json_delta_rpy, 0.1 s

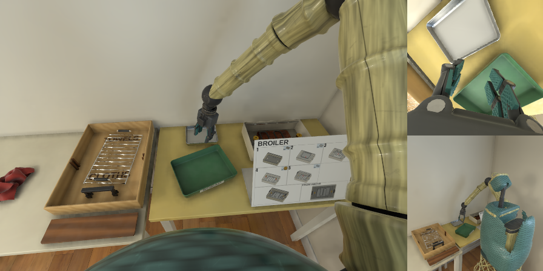R 728 -46 127, 1 15 -99, -70 -71 -12, 57. Base. Head -4 47. Camera 130 -6 763, 68 -5 -73, -7 -100 0

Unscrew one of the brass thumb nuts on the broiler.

{"arm": {"position": {"x": 0.8, "y": -23.4, "z": -1.2}, "rotation": {"roll": -1.0, "pitch": 0.6, "yaw": -6.3}}}
